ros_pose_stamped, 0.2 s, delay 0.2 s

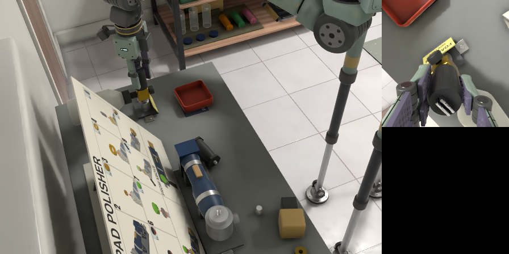R 751 13 120, 0 0 -100, 41 91 0, 33. Camera 668 914 884, -3 -68 -74, -99 12 -7
pose: {position: {x: 0.7506, y: 0.0133, z: 0.1205}, orientation: {x: 0.210, y: 0.978, z: 0.001, w: 0.001}}
gripper: {position: 0.0329}

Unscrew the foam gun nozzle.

pose: {position: {x: 0.7506, y: 0.0132, z: 0.1204}, orientation: {x: -0.238, y: 0.971, z: 0.001, w: 0.000}}
gripper: {position: 0.0250}
